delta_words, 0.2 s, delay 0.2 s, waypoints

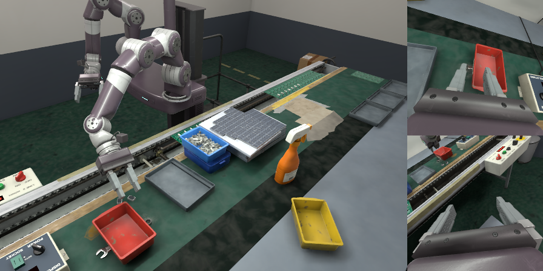R -486 591 1093, 10 50 -86, -99 7 -8, 94. L -192 600 559, 51 57 -65, -74 -10 -66, 40. Camera 1474, 2 58 82, 100 -4 0

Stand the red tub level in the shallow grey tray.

R right 0 tipaway 0 L right 11 down 26 near 20
